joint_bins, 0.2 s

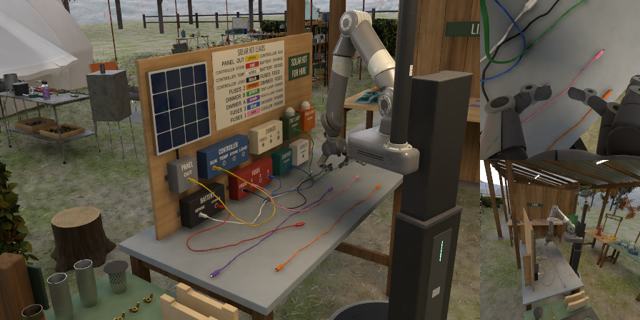R joints 16 42 14 138 74 -34 53, 445 -96 101, 19 -31 -93, -45 -87 20, 27, tips 0 -27 158, 30 124 157, 0 24 160, -30 125 157. Torso joints 897. Base. Camera -923 1364 851, 78 -53 -33, -57 -82 -4

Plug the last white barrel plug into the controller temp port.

149 138 125 118 98 127 144 46 128 128 128 128 128 128 128 128 128 128 128 128 128 128 128 128
